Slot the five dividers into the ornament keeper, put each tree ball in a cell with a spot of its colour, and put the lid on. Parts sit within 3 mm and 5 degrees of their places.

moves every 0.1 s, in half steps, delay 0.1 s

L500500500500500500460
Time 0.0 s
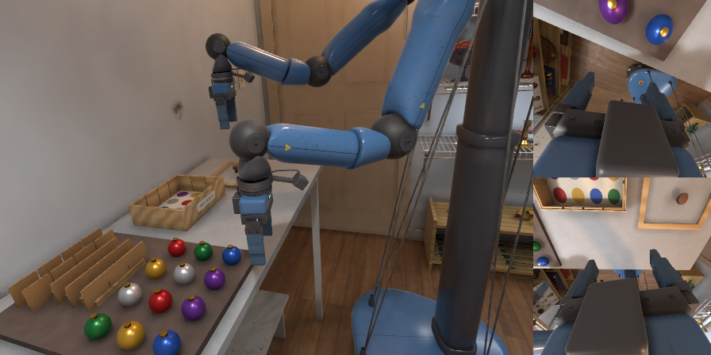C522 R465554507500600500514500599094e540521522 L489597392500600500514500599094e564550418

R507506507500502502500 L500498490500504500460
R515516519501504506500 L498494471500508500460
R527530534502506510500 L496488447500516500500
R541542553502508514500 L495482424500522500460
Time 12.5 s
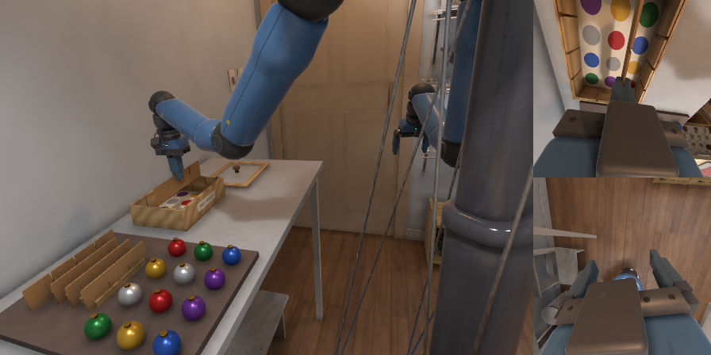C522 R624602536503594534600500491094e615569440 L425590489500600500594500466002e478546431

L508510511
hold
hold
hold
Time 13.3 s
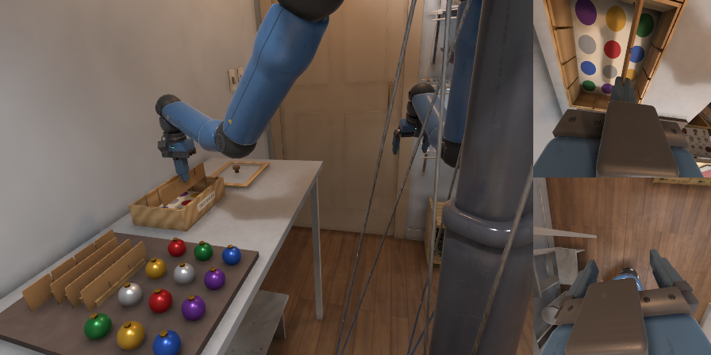C522 R624602536503594534600500491094e615569440 L426593490500600501594500466002e479546431

L498514500
L500512500
hold
hold
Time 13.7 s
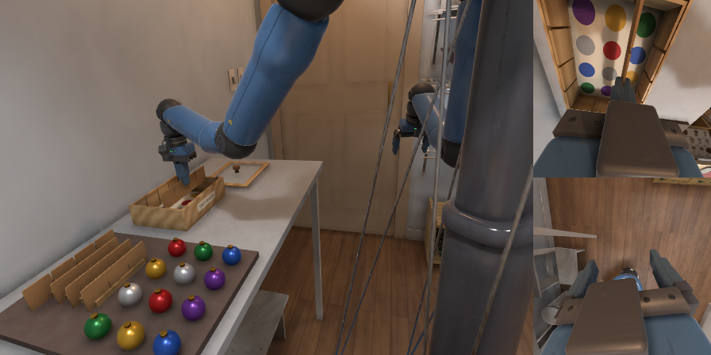C522 R624601536503594534600500491094e615569440 L426596490500600501594500466002e479546431

hold
hold
L500512500
L500526500
L500534500
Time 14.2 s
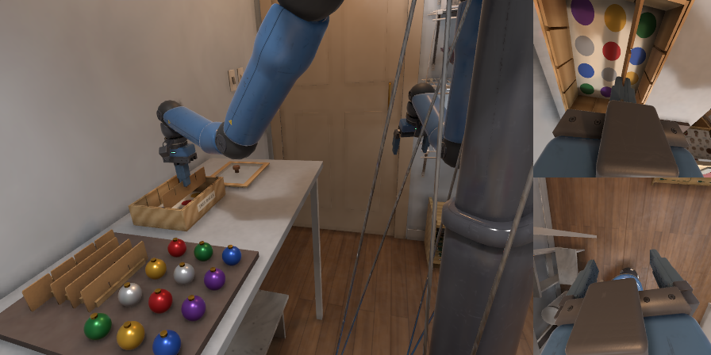C522 R624602536503594534600500491094e615569440 L426598490500600501594500466002e479547431

L500536500
L500534498
L500530498
L500522500
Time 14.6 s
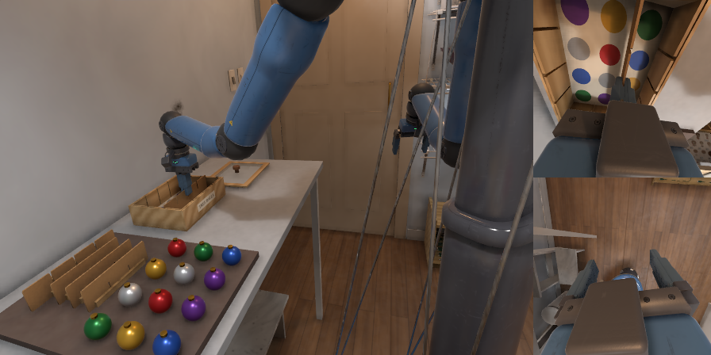C522 R624602536503594534600500491094e615569440 L426606490500600501594500466002e479547430

L500514500500500500520
L500506500
hold
hold
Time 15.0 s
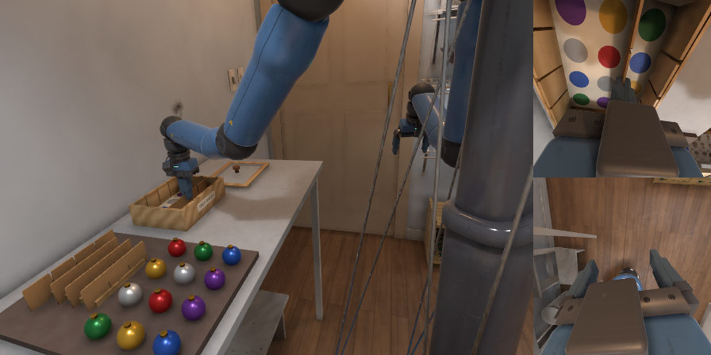C522 R624602536503594534600500491094e615569440 L426608490500600501594500466006e479547430

hold
hold
hold
hold
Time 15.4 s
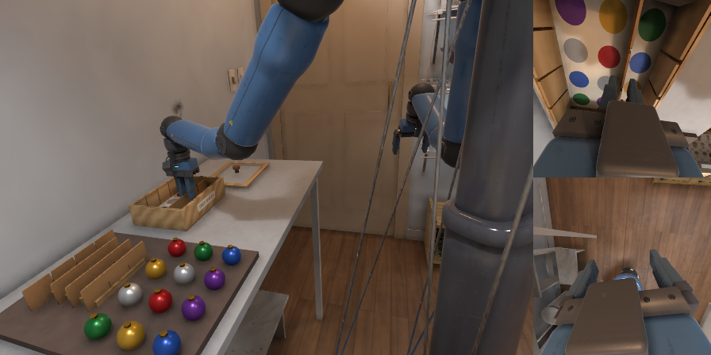C522 R624602536503594534600500491094e615569440 L426608490500600501594500466022e479547430

hold
L500482500
L500462498
L494442489
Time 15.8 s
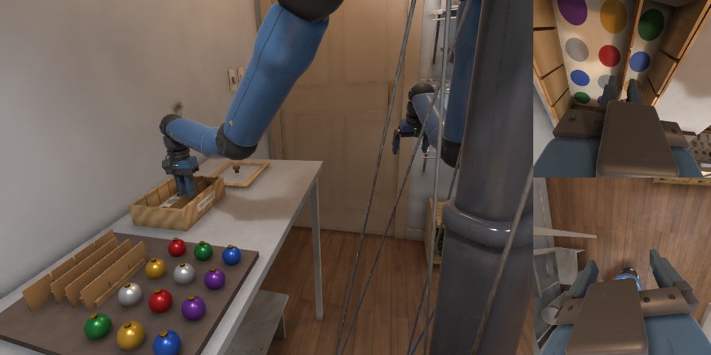C522 R624602536503594534600500491094e615569440 L426605490500600501594500466022e479547430

L484430473502500500512
L470450447502500498500
L455480422503500496500
L447494413505500497500
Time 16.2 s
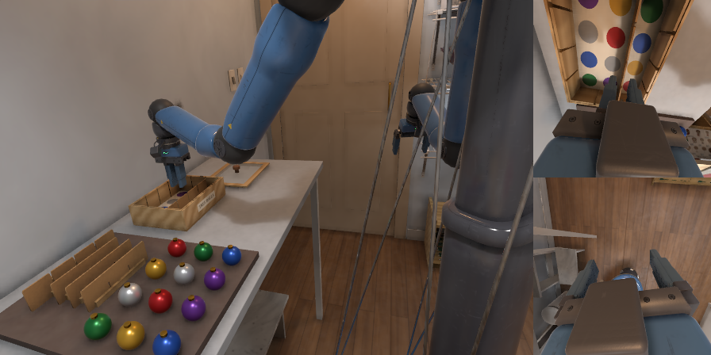C522 R625602536503594534600500491094e615569440 L421594481501600502594500466022e478548427

L445498413504500499500
L447500411504500499500
L449500411504500499500
L450500414
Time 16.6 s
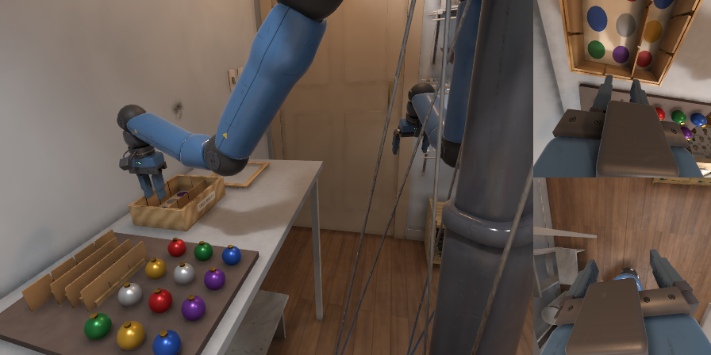C522 R624601536503594534600500491094e615569440 L408593459502600507594500466034e473551415

L449500413502500498500
L447500413504500499500
L447500413504500499500
L449500413504500499500
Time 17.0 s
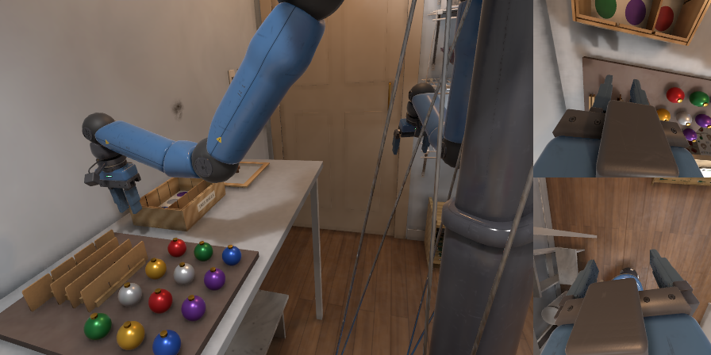C522 R624602536503594534600500491094e615569440 L397594440504599510594500466034e468550406

L447500413504500499500
L447498413504500499500
L449498413
L452498418502500500500
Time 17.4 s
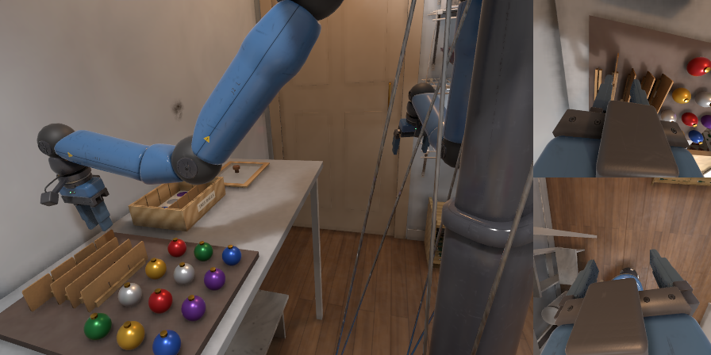C522 R624602536503594534600500491094e615569440 L385594420505599513594500466034e460546398

L457500427504500499500
L470508447
L482512471
L494508489
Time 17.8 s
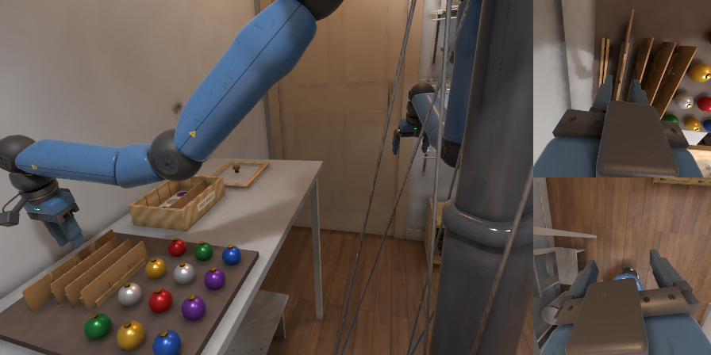C522 R624601536503594534600500491094e615569440 L379595408506599515594500466034e455542393

L498502498
hold
hold
hold
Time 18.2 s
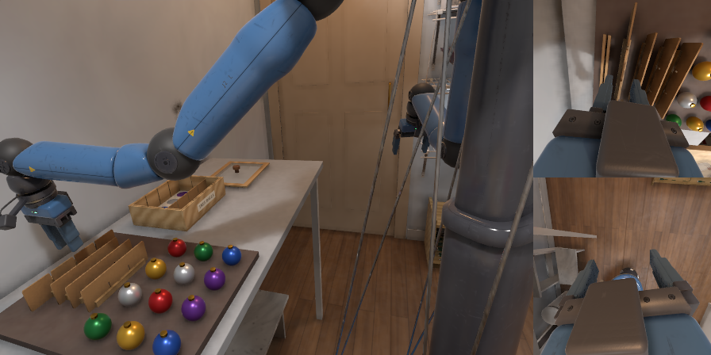C522 R624602536503594534600500491094e615569440 L378595408506599515594500466034e454541392

hold
L500516498
L500530498
L500538498
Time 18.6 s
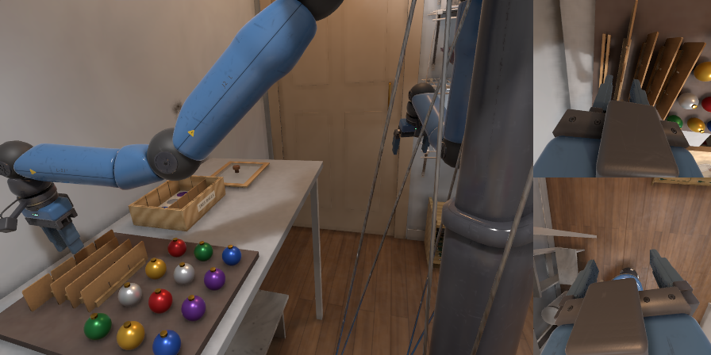C522 R624601536503594534600500491094e615569440 L378598407506599515594500466034e454541392

L500538500
L500530500
L500520500
L500510500
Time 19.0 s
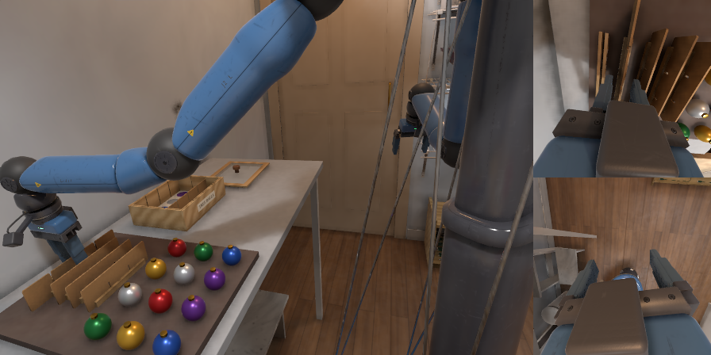C522 R624601536503594534600500491094e615569440 L378605407506599515594500466034e454541392

hold
hold
L500498500500498500466
hold
hold
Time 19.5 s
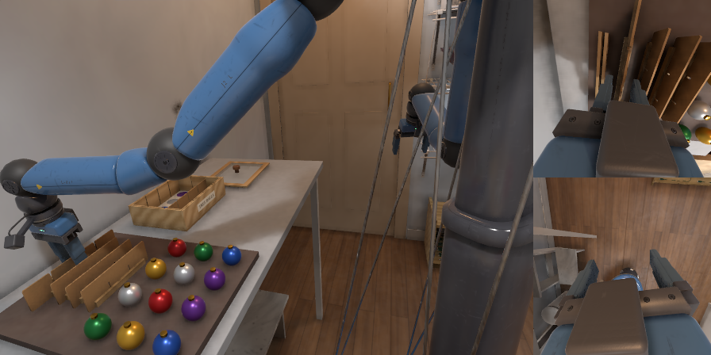C522 R624602536503594534600500491094e615569440 L378606408506599515594500466034e454541392

L500500498
hold
hold
hold
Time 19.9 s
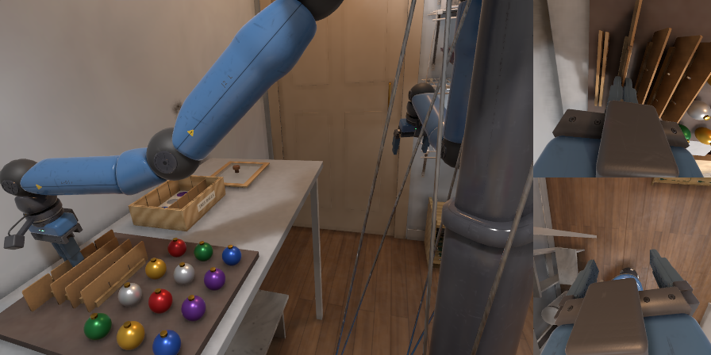C522 R624601536503594534600500491094e615569440 L378606407505599515594500466003e454541392

hold
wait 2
L500482500
L502460502
L503436507
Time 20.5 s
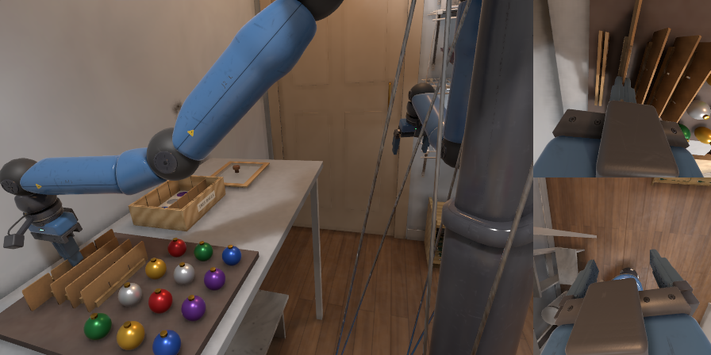C522 R624601536503594534600500491094e615569440 L378603407505599515594500467002e454541392

L507422517
L519436545
L531462576
L536482593
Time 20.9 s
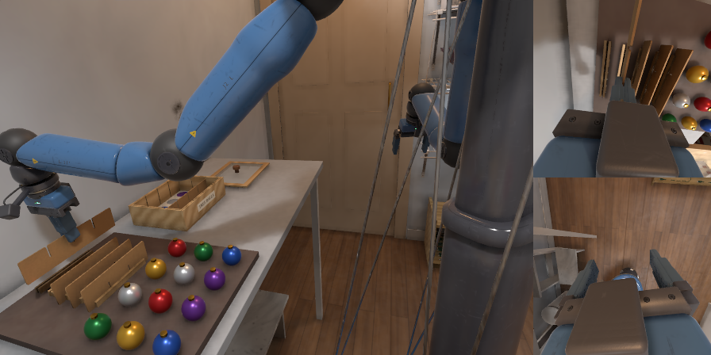C522 R624601536503594534600500491094e615569440 L381590415505599515594500467002e457543396

L538494597
L540502597
L538500595
L538500595
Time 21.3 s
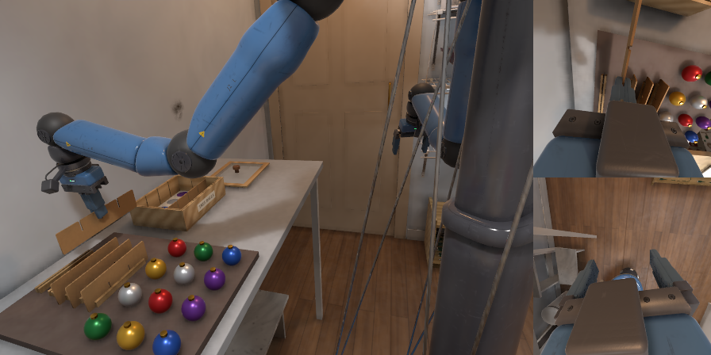C522 R624602536503594534600500491094e615569440 L389588436505599514594500466002e461545406

L540500595
L540500597
L540500597
L538500595
